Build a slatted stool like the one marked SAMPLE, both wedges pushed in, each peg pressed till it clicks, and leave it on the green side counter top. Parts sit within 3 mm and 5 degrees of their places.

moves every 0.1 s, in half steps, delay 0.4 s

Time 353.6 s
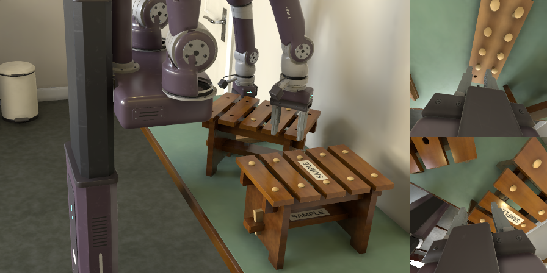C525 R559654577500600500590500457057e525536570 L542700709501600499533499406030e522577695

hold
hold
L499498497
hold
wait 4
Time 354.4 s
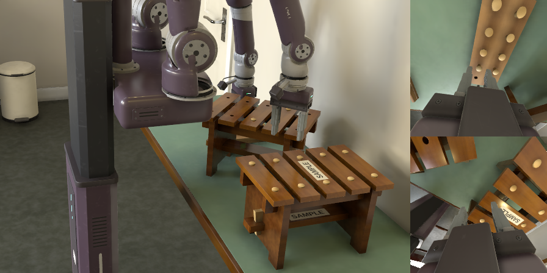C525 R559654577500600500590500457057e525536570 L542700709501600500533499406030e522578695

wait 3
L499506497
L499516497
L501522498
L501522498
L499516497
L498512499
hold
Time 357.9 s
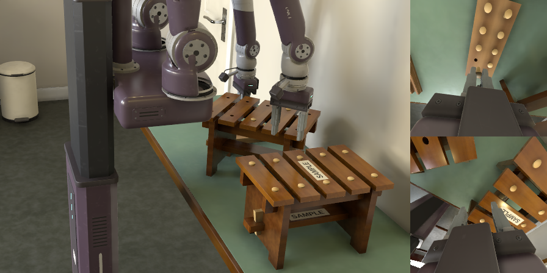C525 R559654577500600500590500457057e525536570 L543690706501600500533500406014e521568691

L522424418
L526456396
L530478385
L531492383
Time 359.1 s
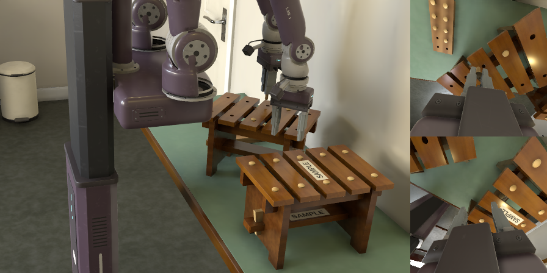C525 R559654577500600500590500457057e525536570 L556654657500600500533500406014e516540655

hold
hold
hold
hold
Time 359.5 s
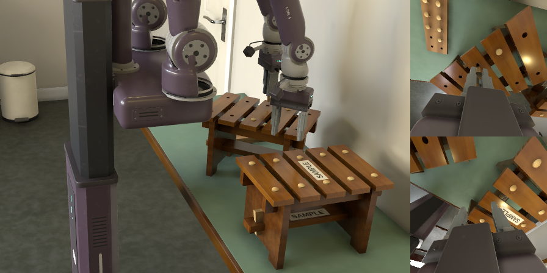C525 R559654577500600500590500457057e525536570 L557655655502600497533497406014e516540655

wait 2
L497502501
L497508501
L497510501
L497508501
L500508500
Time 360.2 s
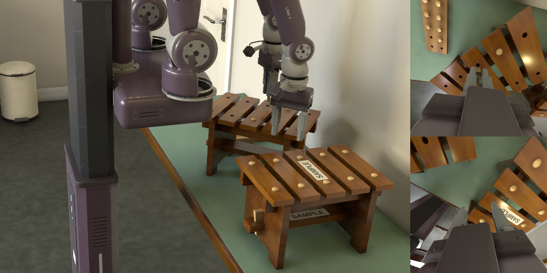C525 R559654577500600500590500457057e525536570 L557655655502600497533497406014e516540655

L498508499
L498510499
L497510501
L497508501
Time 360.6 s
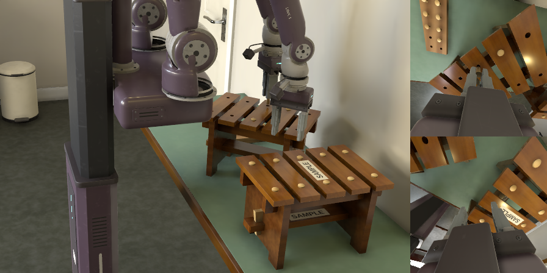C525 R559654577500600500590500457057e525536570 L557657655502600497533497406014e517541655

L498508499
L498508499
L498508499
L498510499
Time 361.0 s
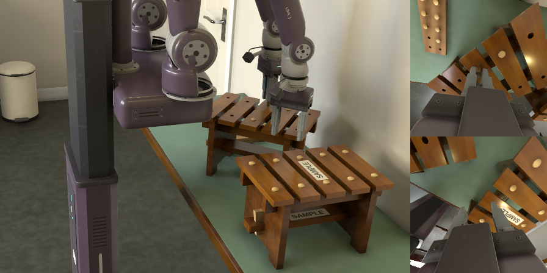C525 R559654577500600500590500457057e525536570 L557659655502600497533497406014e518543655

L498512499
hold
L498504499
hold
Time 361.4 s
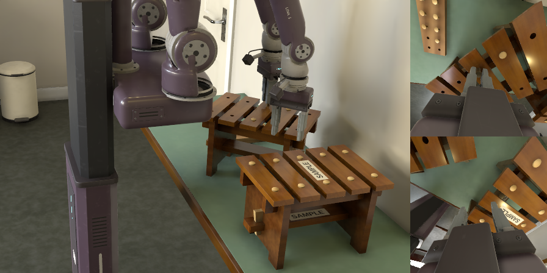C525 R559654577500600500590500457057e525536570 L557661655502600497533497406014e519544655

hold
L498498499
hold
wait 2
L498498499500500500510
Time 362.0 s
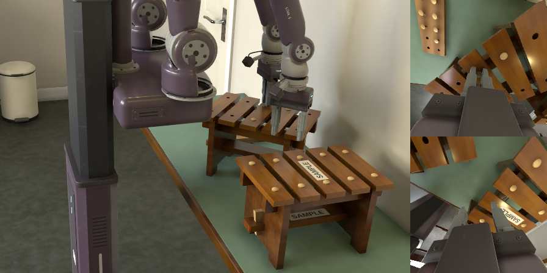C525 R559654577500600500590500457057e525536570 L557662655502600497533497406014e520545655

L498498499500500500508
hold
L497494501
L497488501503500499500
L496484500504500500500
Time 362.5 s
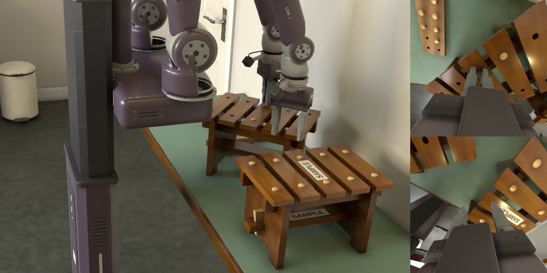C525 R559654577500600500590500457057e525536570 L557662655501600497533497406023e520545655

L496484499504500501500
L498488499
hold
hold
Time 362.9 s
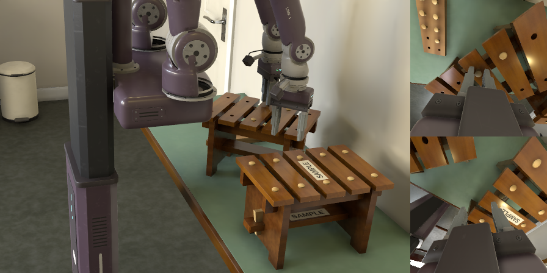C525 R559654577500600500590500457057e525536570 L557661655502600498533497406022e519544655

L497498501500500500478
hold
L498498499
hold
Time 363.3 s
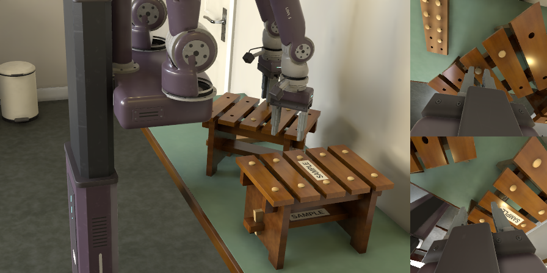C525 R559654577500600500590500457057e525536570 L557659655501600500533499406022e518543654

L498502499
L498508499
L497514501
L497516501
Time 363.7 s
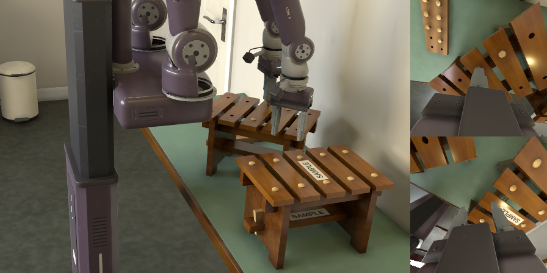C525 R559654577500600500590500457057e525536570 L557659655501600500533499406000e518543654

L497520501
L497524501
L497526501
hold
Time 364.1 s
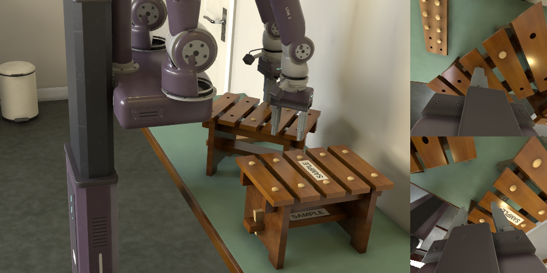C525 R559654577500600500590500457057e525536570 L557660655501600500533499406000e519544654

hold
L497494503
L497478509
L498472533
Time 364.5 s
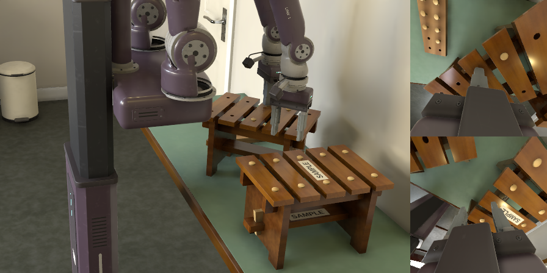C525 R559654577500600500590500457057e525536570 L557663655501600500533499406000e521546654

L495476560502500501530
L494486590
L495496611
L495518618
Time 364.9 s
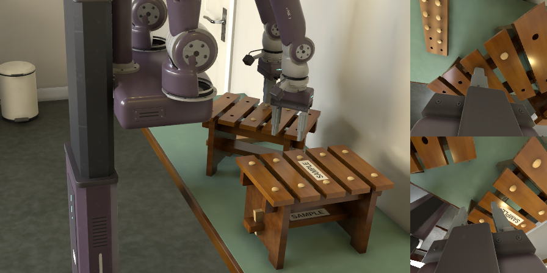C525 R559655577500600500590500457057e525536570 L557660657501600500533499405000e519544655

L494540609
L494574585
L495602558502500501500
L497614542
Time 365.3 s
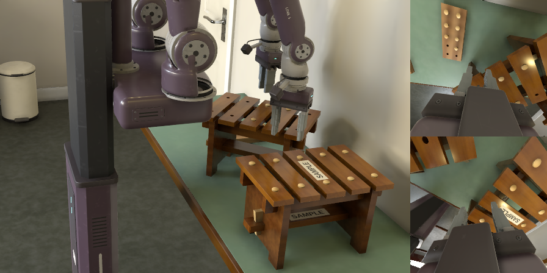C525 R559654577500600501590500457057e525536570 L556658677501600500533499405030e518543665

L497614537
L496600533
L497582526
L497560518501500496500
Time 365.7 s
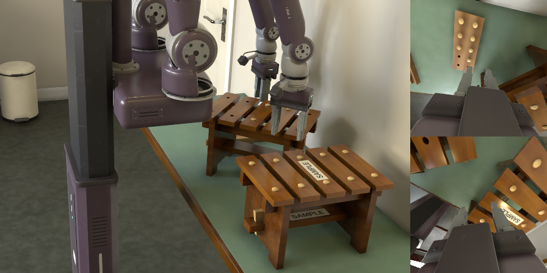C525 R559654577500600500590500457057e525536570 L556676693499600499533500405030e523556678

L498540512
L498520506
hold
hold
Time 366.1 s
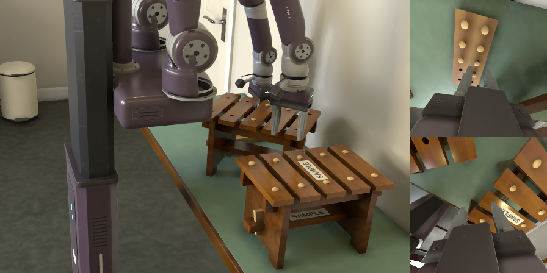C525 R559654577500600500590500457057e525536570 L556696700499600500533500406030e528575685

hold
hold
hold
hold
hold
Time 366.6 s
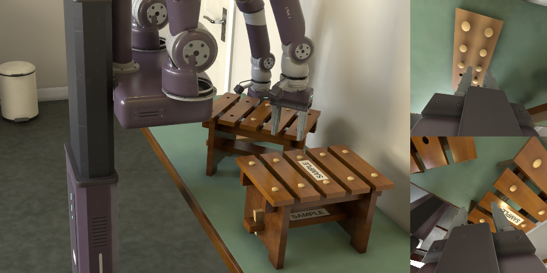C525 R559654577500600500590500457057e525536570 L556700701501600500533500406030e529580687

hold
L498508499
L498516499
L500520500
L499520497
L499518497
L498514499
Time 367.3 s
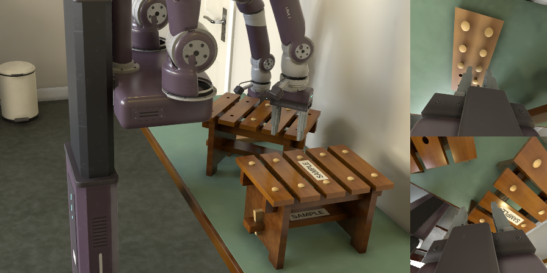C525 R559654577500600500590500457057e525536570 L555702701501600500533500406030e529581687

hold
hold
L498498499501500498470
hold
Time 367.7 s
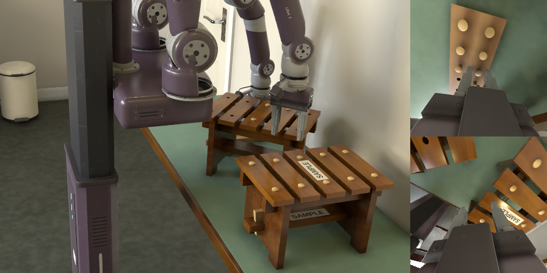C525 R559654577500600500590500457057e525536570 L556706701501600500533500406030e529585687

hold
hold
hold
L498490499
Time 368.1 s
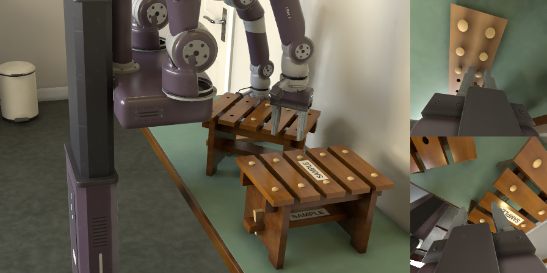C525 R559654577500600500590500457057e525536570 L556707701501600500533500405015e529586687

L498482499
L498474499
L498470499
L498468499
L498470499
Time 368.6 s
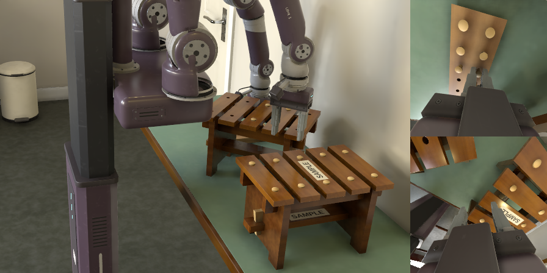C525 R559654577500600500590500457057e525536570 L556705701501600500533500405014e529585687

L499480497
hold
hold
hold
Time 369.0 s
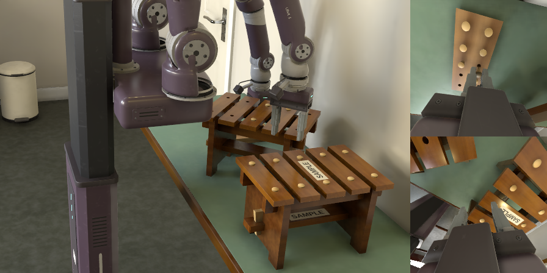C525 R559654577500600500590500457057e525536570 L556699701502600501533500406014e528580687

L496478494499500502500
L494454487
L491424479
L489400472
L488384468499500502500
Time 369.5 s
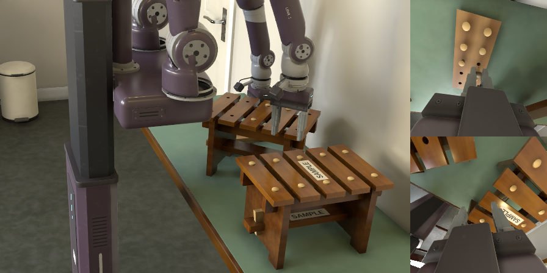C525 R559654577500600500590500457057e525536570 L556698701501600500533500406014e528578687

L485380465
L483380455
L479392441
L469430416
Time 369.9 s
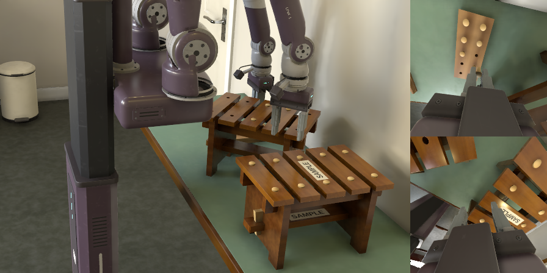C525 R559654577500600500590500457057e525536570 L554683697501600501533500406014e525564683

L462468396
L464490397
L469498412
L476500438502500501500
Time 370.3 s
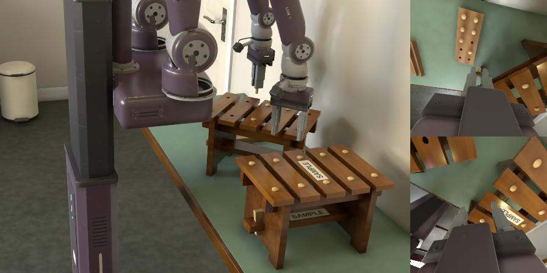C525 R559654577500600500590500457057e525536570 L551658688501600501533500406014e514543673

L484498462504500500500
L490498481503500499500
hold
hold
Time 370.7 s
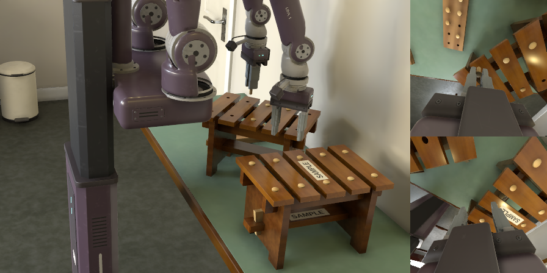C525 R559654577500600500590500457057e525536570 L544655667500600501533501406014e510537661

hold
hold
hold
hold
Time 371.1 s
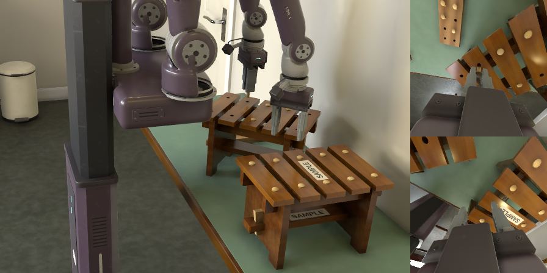C525 R559654577500600500590500457057e525536570 L542654662501600503533503406014e509536657

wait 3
L498500499
L498502499
L498506499
L500510500
L500510500
L497508501
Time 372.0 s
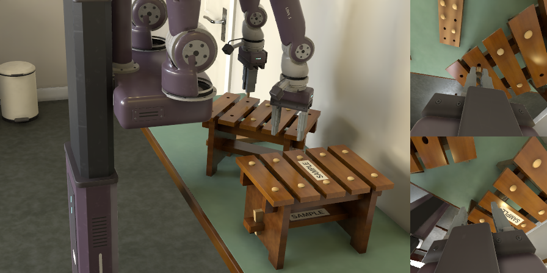C525 R559654577500600500590500457057e525536570 L542655662501600503533503406014e509536657

L497508501
L498508499
L498508499
L498510499
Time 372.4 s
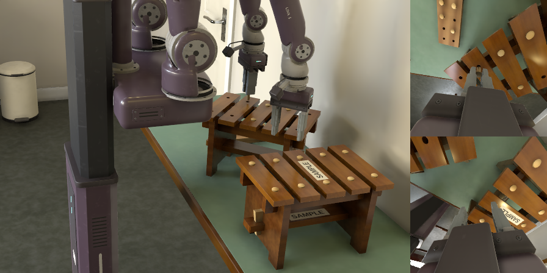C525 R559654577500600500590500457057e525536570 L542657662501600503533503406014e510537657

L498510499
L497508501
L497508501
L498510499
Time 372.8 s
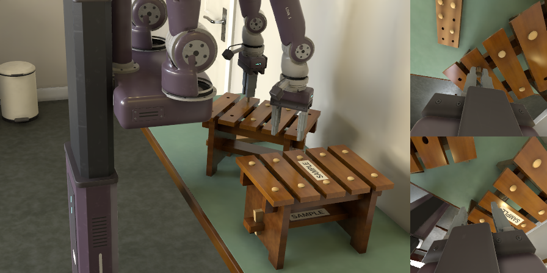C525 R559654577500600500590500457057e525536570 L542659662501600503533503406014e512539657

L498512499
hold
hold
hold
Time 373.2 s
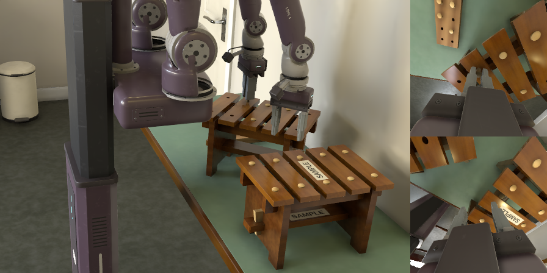C525 R559654577500600500590500457057e525536570 L542661662501600503533503406014e513540657

L498498499
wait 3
L498498499500500500510
L498498499500500500508
hold
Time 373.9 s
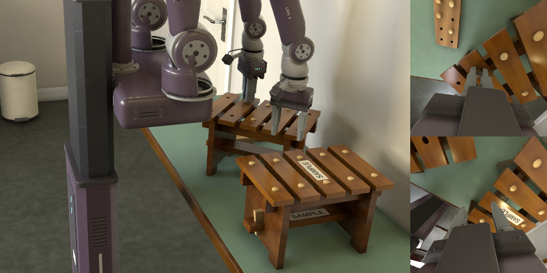C525 R559654577500600500590500457057e525536570 L542662662501600503533503406014e514541657

hold
hold
L497494501498500499500
L497488501
L496484499496500499500
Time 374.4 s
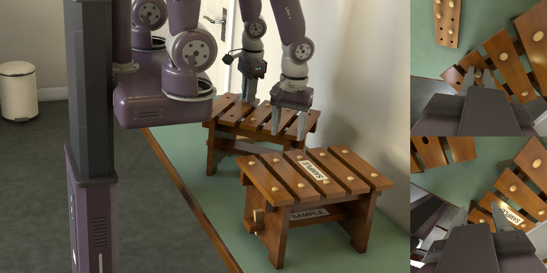C525 R559654577500600500590500457057e525536570 L542662662500600503533503406022e514541657

L496484499496500500500
L497488501
hold
L498498499
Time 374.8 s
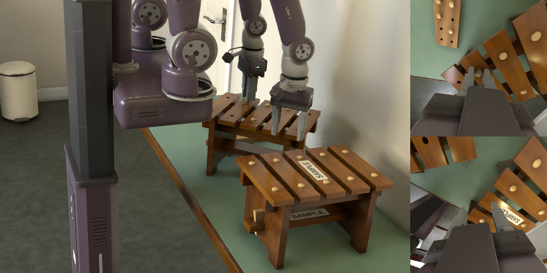C525 R559654577500600500590500457057e525536570 L542661662501600502533502406022e513540658

L498498499500500500478
hold
hold
hold
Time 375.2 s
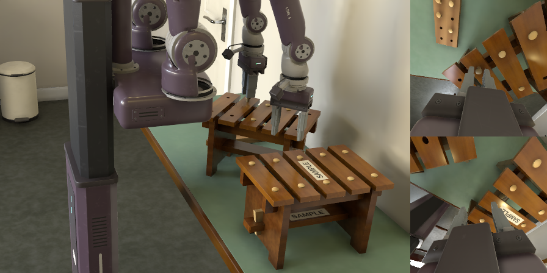C525 R559654577500600500590500457057e525536570 L542659662501600500533500406022e512539658

L498500499
L498506499
L498512499
L496516500
L496518500
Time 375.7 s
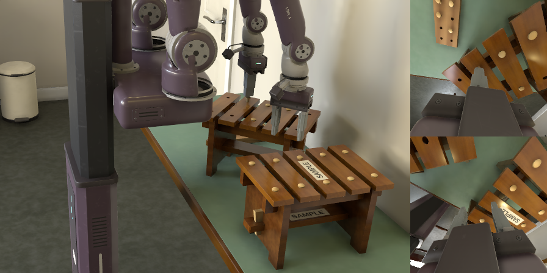C525 R559654577500600500590500457057e525536570 L542659662500600500533500406000e512539658

L498522499
L498524499
L498520499
hold
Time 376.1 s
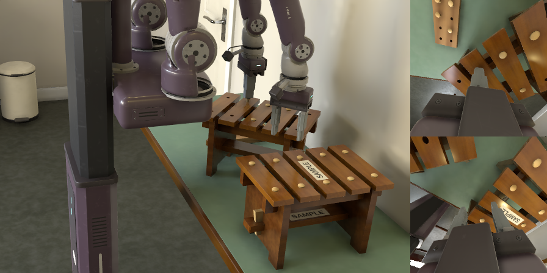C525 R559654577500600500590500457057e525536570 L542661662501600500533500406000e513540658

hold
L497496501
L500482506
L504472525
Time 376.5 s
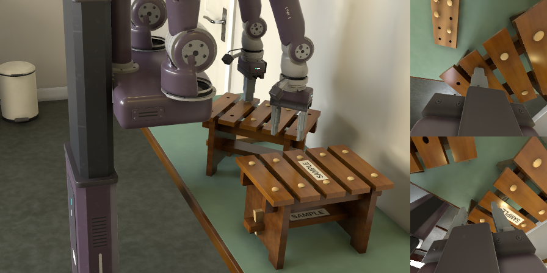C525 R559654577500600500590500457057e525536570 L542663662501600501533500406000e514542659

L507474545500500500530
L511484573
L518494596
L522502608
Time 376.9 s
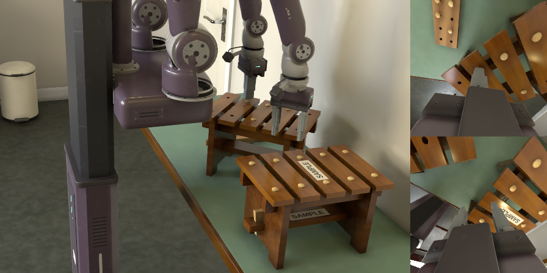C525 R559655577500600500590500457057e525536570 L542661663500600500533500405000e513541659

L521510610
L519536599
L514564582502500501500
L511588562
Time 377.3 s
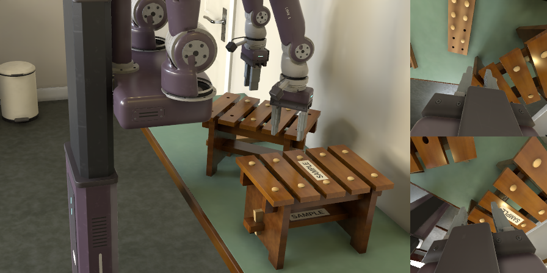C525 R559654577500600501590500457057e525536570 L546658680500600500533500405030e512540667

L508600548
L505604538
L505602534
L504588529
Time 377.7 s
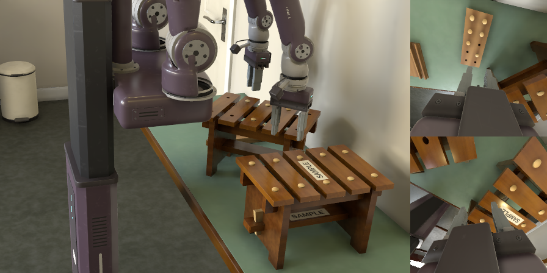C525 R559654577500600501590500457057e525536570 L550668700499600499533499405030e517550681

L504570525
L502550518
L502532511501500496500
L500516504
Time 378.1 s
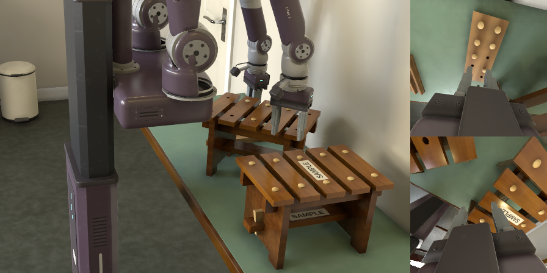C525 R559654577500600500590500457057e525536570 L551690708499600499533500405030e523569690

hold
hold
hold
hold
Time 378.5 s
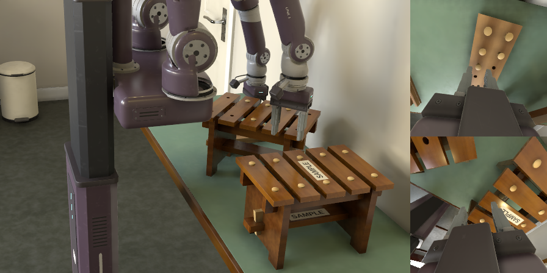C525 R559654577500600500590500457057e525536570 L552700712500600500533500405030e525581694

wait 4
L500508500
L500518500
L498522499
L498520499
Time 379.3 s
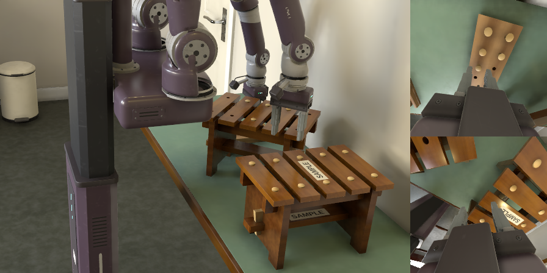C525 R559654577500600500590500457057e525536570 L552700712501600500533500405030e525581694

L499516497
L499512497
hold
L500500500
